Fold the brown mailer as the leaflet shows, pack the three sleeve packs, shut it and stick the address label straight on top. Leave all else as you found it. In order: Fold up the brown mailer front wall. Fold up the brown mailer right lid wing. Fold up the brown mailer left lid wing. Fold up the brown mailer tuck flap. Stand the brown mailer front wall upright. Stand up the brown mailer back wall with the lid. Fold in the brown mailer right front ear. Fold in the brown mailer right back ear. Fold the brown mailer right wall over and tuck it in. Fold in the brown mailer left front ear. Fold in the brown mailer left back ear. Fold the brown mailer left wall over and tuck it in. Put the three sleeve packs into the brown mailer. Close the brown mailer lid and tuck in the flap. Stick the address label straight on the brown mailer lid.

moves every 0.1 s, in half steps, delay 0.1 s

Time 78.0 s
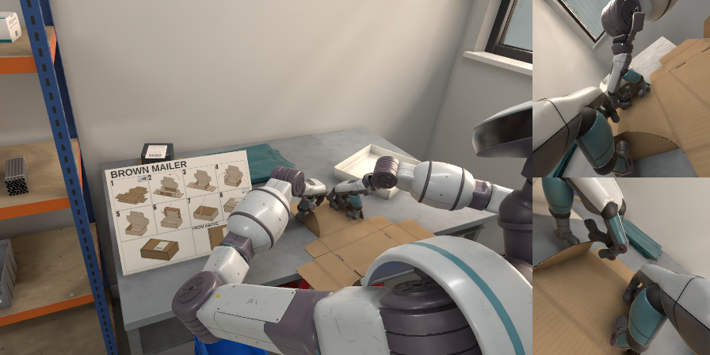C531 R581701531499600500431499572018t524531630i526584631m508554591e704645465 L550689519506596527433524430026t524474634i525410635m509446593e477666391

L535536527
L530546521
L525548518
L512536511
hold
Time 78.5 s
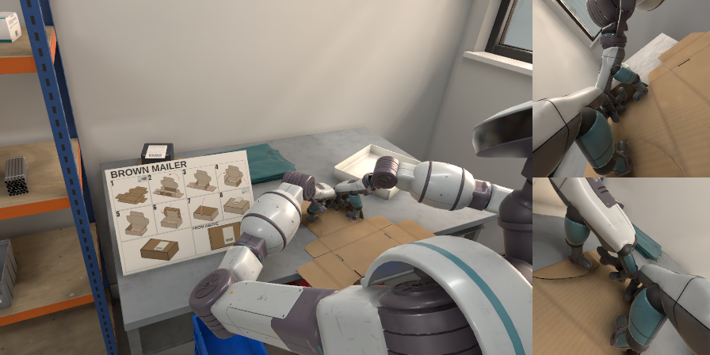C531 R581701531499600500431499572018t524531630i526585631m508554591e704645465 L558697524506596526433523430024t524472632i525410635m509446593e483669395

L501520506500500498500
Lt502501502
hold
Lt503501503
hold
Lt503502503
L501516504t503502503
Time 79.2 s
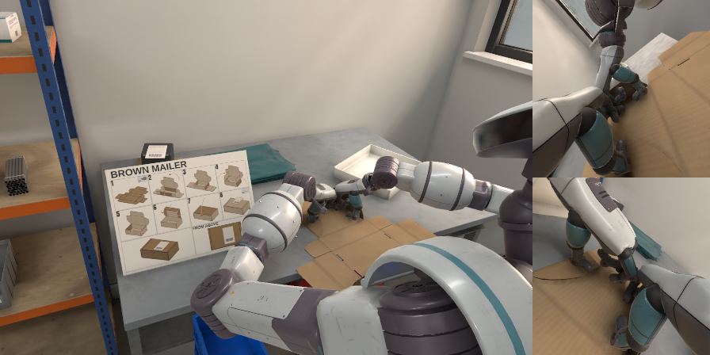C531 R581701531499600500431499572018t524531630i526585631m508554591e704645464 L558697524506596526432523430024t523472632i525411635m509446593e483669395

L492502500i500501501
L482484496t503502503
L471470491t502503502
L464466486500500500500e467478484
L461474481497500503500i500499499
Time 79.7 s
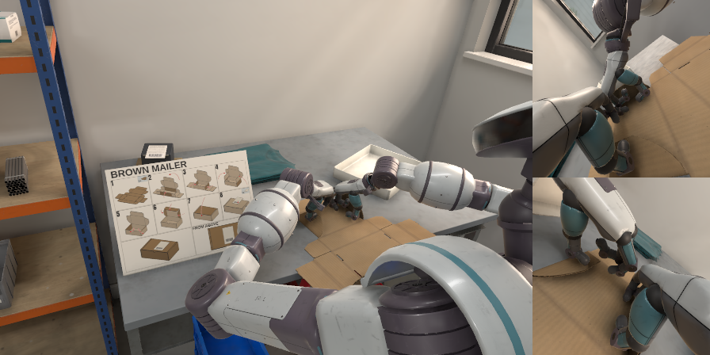C531 R581701531499600500431499572018t524531630i526585631m508554591e704645465 L553691521506596527433524430025t526474635i525411636m509446593e479666393

L463472481495500505500
L468458487490500506500t499500499
L475444494488498507500t498499498
L476462513489486504500t498498498
L477490528488472499500
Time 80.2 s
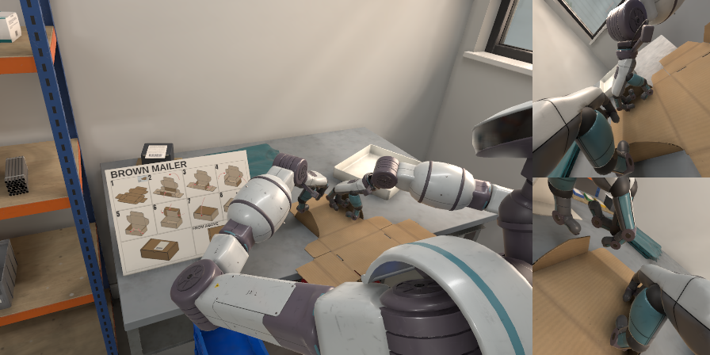C531 R581701531499600500431499572018t524531630i526585631m508554591e704645464 L546680517501598521433516428026t525474634i525410635m509446593e474660393

L473508537488464497500
L473506539490462498500
L475510537490462498500
L475510537490464498500
L473508537492464498500
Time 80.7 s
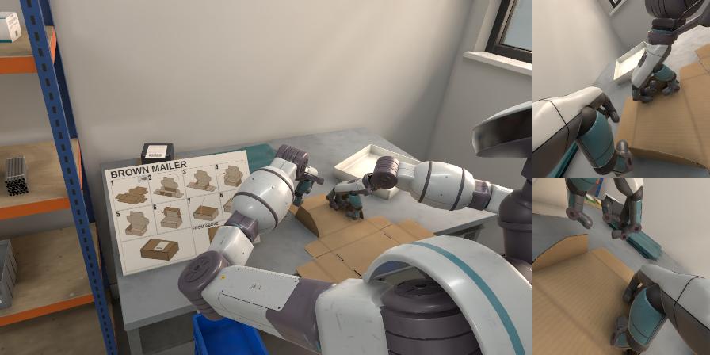C531 R581701531499600500431499572018t524531630i526585631m508554591e704645465 L540681524499599512459510409025t524473633i525410635m509446593e477658398

L473508539492464498500
L473508537492462498500e519490525
L475510537490462498500e520488527
L479512538490464498500
L487518540492464498500
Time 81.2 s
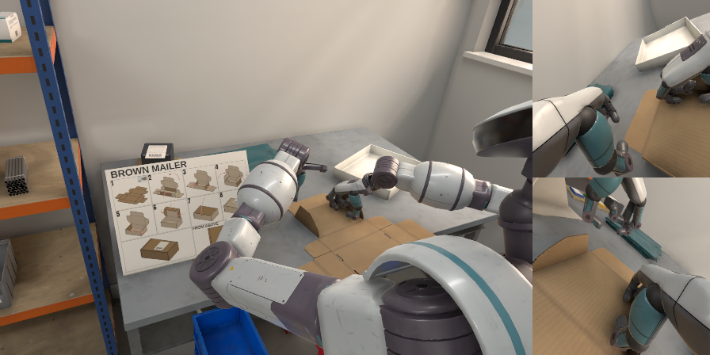C531 R581701531499600500431499572018t524531630i526585631m508554591e704645464 L533682533500600502493502400025t524473633i525410635m509446593e483656406

L506526546492464498500
L528538549492464500500
L546550552494464501500
L548556548496466501500
L536562533496478501500
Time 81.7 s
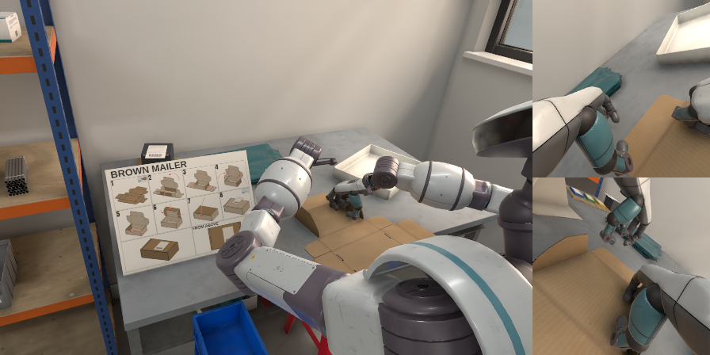C531 R581701531499600500431499572018t524531630i526585631m508554591e704645465 L539691543502600496525495403025t524473633i525410635m509446593e499657417

L519558517498490501500
L504542507500496502500e508508500
hold
hold
hold
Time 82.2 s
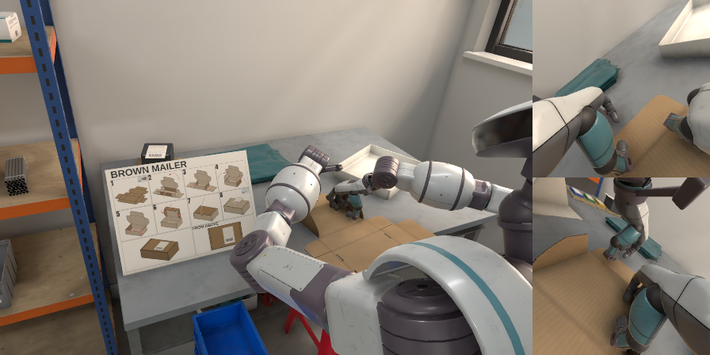C531 R581701531499600500431499572018t524531630i526584631m508554591e704645465 L542698545502600495530495405025t524473633i525410635m509446593e503658418

hold
hold
L499508504
L499510506
hold
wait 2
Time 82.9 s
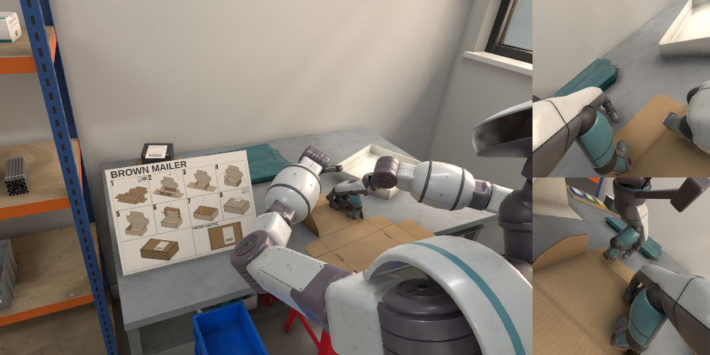C531 R581701531499600500431499572018t524531630i526584631m508554591e704645465 L542698545502600495530495405025t524473633i525410635m509446593e503658418

hold
R502542499
hold
hold
R500544498
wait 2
L499508504
R502546499 L499512504
L499516506
L499518506
L499518506
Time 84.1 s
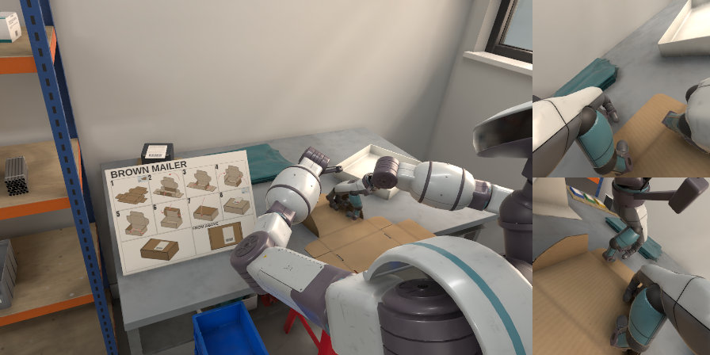C531 R581701531499600500431499572018t524531630i526585631m508554591e704645464 L542699545502600495530495405025t524473633i525410635m509446593e503659418

L499518506
L499518506
L499506506i500500501
hold
L499506506
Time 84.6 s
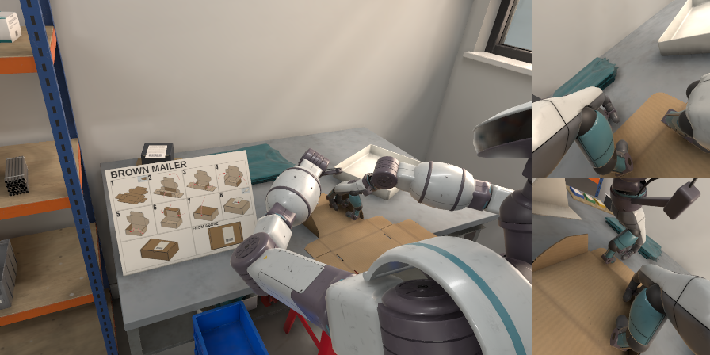C531 R581701531499600500431499572018t524531630i526585631m508554591e704645464 L542700545502600495530495405025t524473633i525411634m509446593e504660418

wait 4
L499510506
hold
hold
L499510504
L500510500
L503510497
L505510495
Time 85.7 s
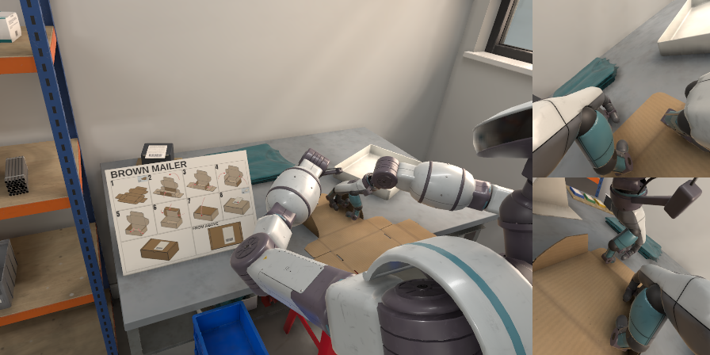C531 R581701531499600500431499572018t524531630i526585631m508554591e704645464 L542700544501600496530495405024t524473633i525411635m509446593e503660417

L505510495
L505510495
L505510495
L507510496i499500501
L507510496
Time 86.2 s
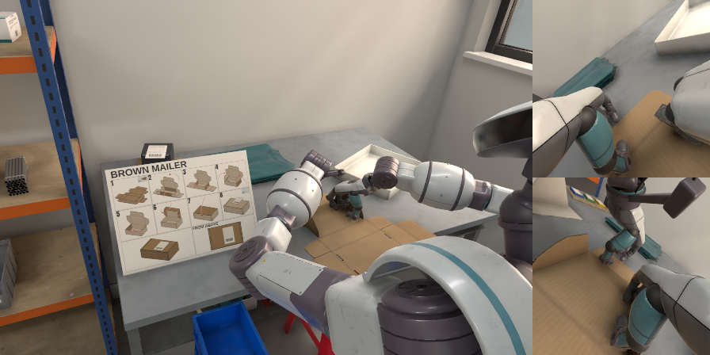C531 R581701531499600500431499572018t524531630i526585631m508554591e704645464 L544700542501600496530495405024t524473633i525411635m509446593e503661416

L508510494
L499508506500500500500
L498510510498500500500i500504500
Li500505499
hold
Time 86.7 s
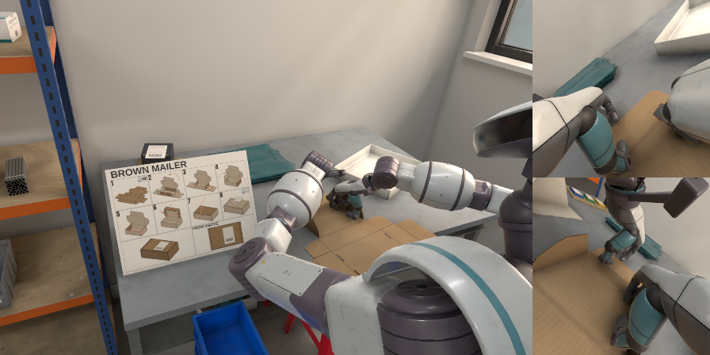C531 R581701531499600500431499572018t524531630i526585631m508554591e704645464 L544700542501600496530496405025t524473633i525410636m509446593e503662416

hold
Li500503499
hold
L501510502498502500500i500504499
L502510500
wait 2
L504512501
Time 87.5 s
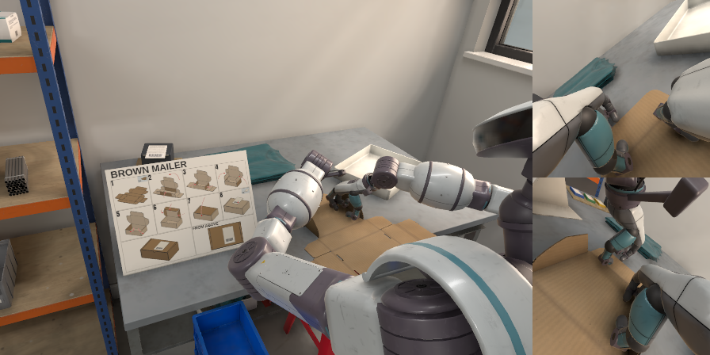C531 R581701531499600500431499572018t524531630i526584631m508554591e704645464 L544700542501600496530495405025t524473633i525409635m509446593e502662416

L504510501i501506499
L504508501
L504504501
L504500501i501507498
L504496501i501508498
L504490501i501509497
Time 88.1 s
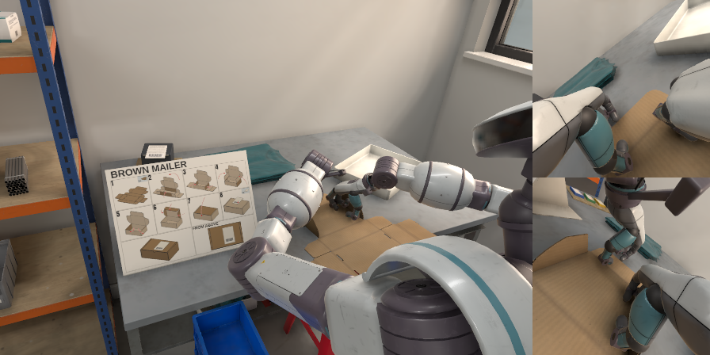C531 R580701531499600500431499572018t524531630i526584631m508554591e704645464 L544700541501600495530495405026t524473633i524408636m509446593e502662416

L504486499
L507480496i501510497
L510478492i502510496
L511476488i502511496
L514478485i502512495
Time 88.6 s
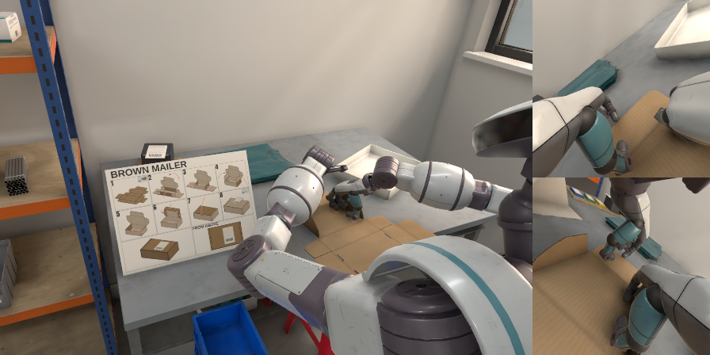C531 R580701531499600500431499572018t524531630i526584631m508554591e704645464 L544695540501600495530495405026t524473633i524407637m509446593e502660416

L516480483i502513495
L519484480i502514495
L520490478i502513496
L517498479i502512497
L511506488
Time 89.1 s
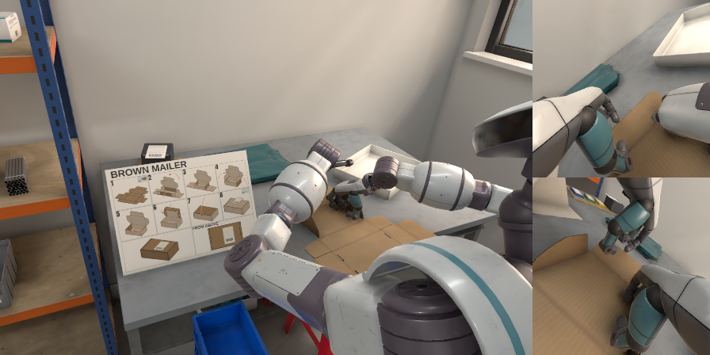C531 R580701531499600500431499572018t524531630i526584631m508554591e704645464 L548686535501600497530496405022t524473633i526415632m509446593e500660415

L505512497i500505500
Li500502501
Li499494503
R502546499 Li498491503
L499506506i498491503
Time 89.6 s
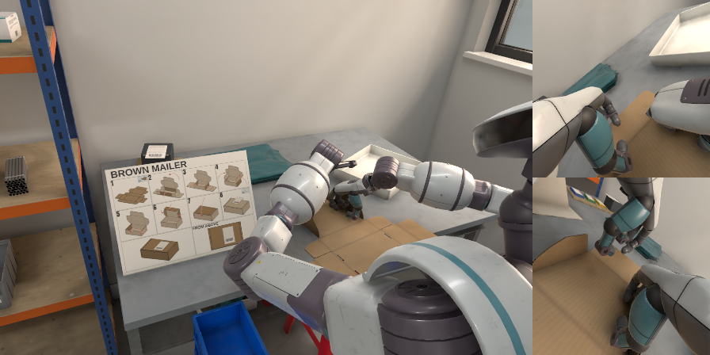C531 R581701531499600500431499572018t524531630i526584631m508554591e704645464 L549687533501600495530495405020t524473633i526420632m509446593e500661415

hold
L498506508
hold
hold
L499508506
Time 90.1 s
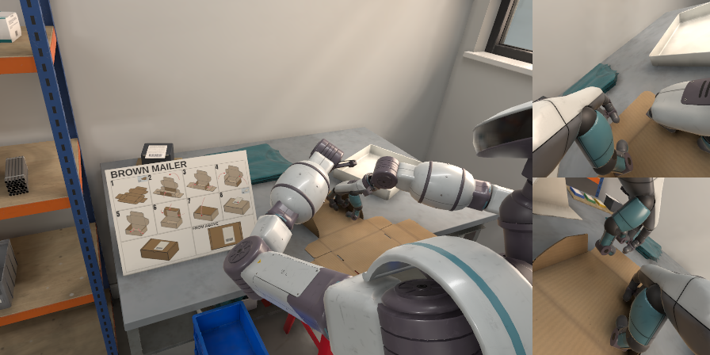C531 R580701531499600500431499572018t524531630i526584631m508554591e704645464 L549687534501600495530495405024t524473633i525411635m509446593e500660415

hold
R502520500493500503500t501502503i500499503 L498496508e495488505
R500476502488498509500t501508501i500494501m500500497 L495472513
R499430506482496516500t502513498i502487498m500500496 L496454493502496500500
R498388508481494520500t502516495i503485495 L504448448508490502500
R503396507486486515500t501511497i502490497m500500496 L521460408509486504500
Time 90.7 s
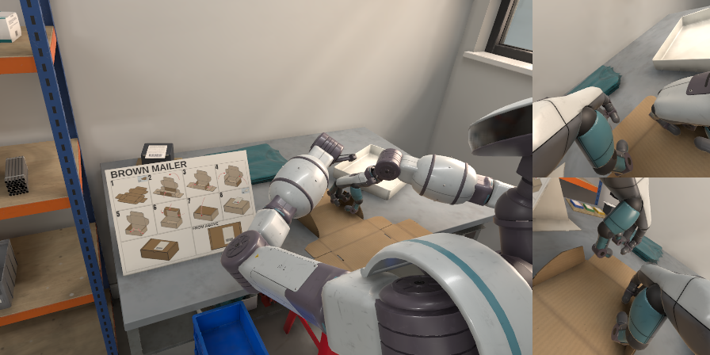C531 R580692532492599491429501571005t525540630i527576631m509554588e705643465 L548681534501600496531496405024t524473633i525411635m509446593e498658416

R503438507494480509500t499491504i498510505m500500503 L530480417505488503500
Ri497513506m500500506 L522500458
Le498498500
hold
R500500500 L500502502
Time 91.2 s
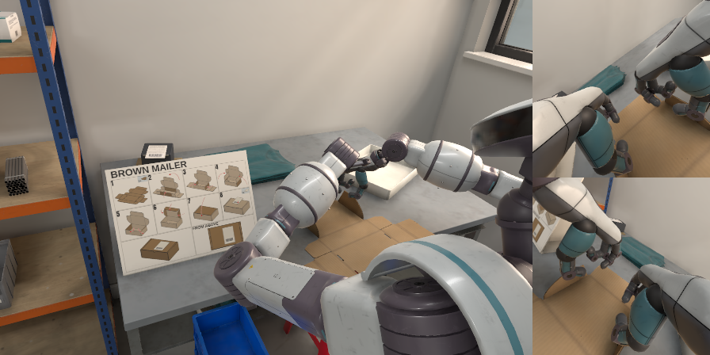C531 R580681533487598485423500564014t525534633i526583635m509554592e705639466 L553677521500600500538500407024t524473633i525411635m509446593e495661411

hold
hold
hold
R501496504500492500500 L510498482
R504490509502482500500 L524496458500498500500
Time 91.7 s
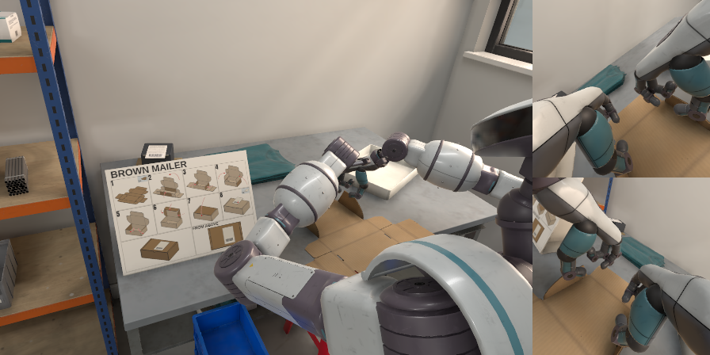C531 R580681533487598485422499562014t524534633i526583635m509554592e705639466 L553676520500600500538500407024t524473633i525411635m509446593e495661411

R507486514502472500500 L542496434500496500500
R508492518504464499500 L554500418500494500500e508526485
R508494520504460499500 L562500410500494500500e511526488
R508496520504460499500 L562502410498492500500e516526491
R508496520504460499500 L564502410496492499500e524526495
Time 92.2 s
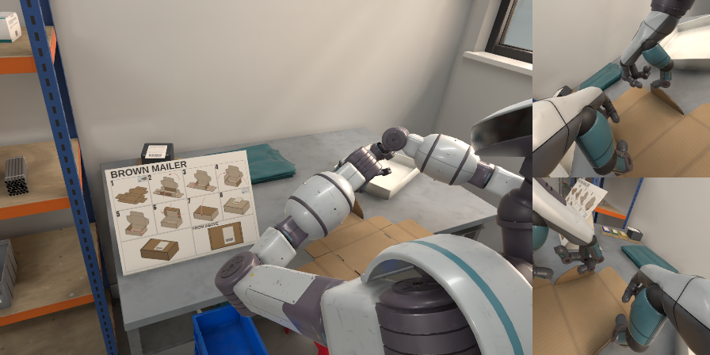C531 R582678537492599486408498539014t524534633i526583635m509554592e701638468 L565675502500600501541501409024t524473633i525411635m509446593e496667407

R507494522504460499500 L563500412496494499500
R508494520504462499500 L566502419494494499500e531518507
R508496518504464499500 L569506426492494498500e501462531
R508498518504464499500 L572504430490494498500e472402557
R508494520505462497500 L572504428489492495500e472376567
